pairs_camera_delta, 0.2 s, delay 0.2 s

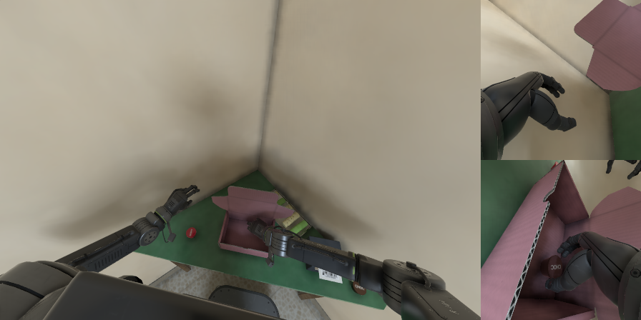R 79 314 710, 19 41 89, -85 -38 35, 53, tips 12 6 104, 20 72 105, 5 71 105, -8 34 52, -18 33 47. L -196 148 665, 36 -7 93, -48 84 25, 50, tips 13 -8 104, 20 -70 105, 6 -71 105, -8 -34 55, -18 -33 50. Base. Camera 770, 0 -68 -73

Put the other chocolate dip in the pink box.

R: position x=+6 y=-33 z=-61 rotation rx=+1.5 ry=+0.7 rz=+2.2 grip=+2 thumb thumb_x=+0 thumb_y=-1 thumb_z=+0 index index_x=+0 index_y=+1 index_z=+0 middle middle_x=+0 middle_y=+1 middle_z=+0 ring ring_x=+0 ring_y=-1 ring_z=+2 little little_x=+0 little_y=-1 little_z=+2 | L: position x=+0 y=+0 z=+0 grip=+1 thumb thumb_x=+0 thumb_y=+0 thumb_z=+0 index index_x=+0 index_y=+0 index_z=+0 middle middle_x=+0 middle_y=+0 middle_z=+0 ring ring_x=+0 ring_y=+0 ring_z=+0 little little_x=+0 little_y=+0 little_z=+0
